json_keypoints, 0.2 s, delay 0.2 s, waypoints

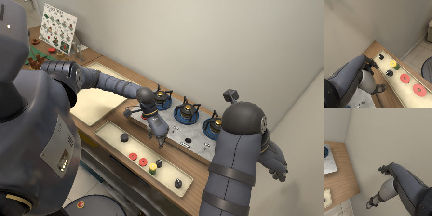R 607 -59 432, 0 0 -100, 100 0 0, 96, tips 15 -12 123, 21 106 124, 4 106 125, -13 107 122, -28 104 102. L 387 213 149, 0 -1 -100, -62 79 -1, 35, tips 15 -13 125, 15 -81 125, 6 -44 74, -10 -40 66, -21 -39 60. Base. Camera 323 -285 871, 10 70 -71, 99 -6 9
{"right": {"points": [607.3, -58.7, 552.2, 549.1, -58.7, 432.3, 665.1, -58.8, 432.1], "thumb": [15.0, -12.0, 123.1], "index": [21.1, 105.6, 124.2], "middle": [4.0, 106.3, 125.3], "ring": [-12.5, 106.7, 121.6], "little": [-28.1, 104.4, 102.2]}, "left": {"points": [387.2, 214.7, 268.9, 369.9, 234.8, 148.7, 403.6, 191.9, 149.1], "thumb": [15.4, -12.6, 124.6], "index": [15.2, -80.8, 125.4], "middle": [6.1, -43.7, 74.4], "ring": [-9.7, -40.2, 66.2], "little": [-20.8, -39.4, 59.5]}, "base": [0.0, 0.0, 0.000]}

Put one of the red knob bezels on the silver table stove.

{"right": {"points": [608.1, -58.4, 552.7, 550.0, -58.4, 432.7, 666.0, -58.5, 432.6]}, "left": {"points": [337.2, 190.3, 191.2, 322.3, 212.4, 71.0, 350.8, 165.7, 71.4], "thumb": [15.4, -12.5, 124.6], "index": [15.2, -81.0, 125.4], "middle": [5.8, -43.1, 74.5], "ring": [-9.8, -40.3, 66.6], "little": [-21.0, -39.4, 58.6]}, "base": [0.0, 0.1, -0.001]}
